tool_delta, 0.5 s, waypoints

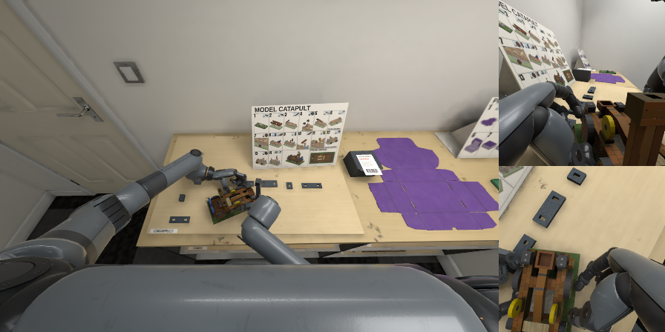R -15 651 229, -70 67 25, 71 70 9, 13, tips 17 26 124, 25 67 125, 6 44 75, -13 40 67. L -42 678 334, 59 64 -49, -79 34 -51, 22, tips 18 -20 107, 26 -72 109, 6 -44 75, -13 -40 67. Base. Head 0 56. Camera 714, 0 83 56, 100 0 0

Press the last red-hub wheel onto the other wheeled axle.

R500500500500500500501t500500500i500500500m500500500r500500500 L500499500500500500483t499496500i500505499m500500497r500500497 B500500500
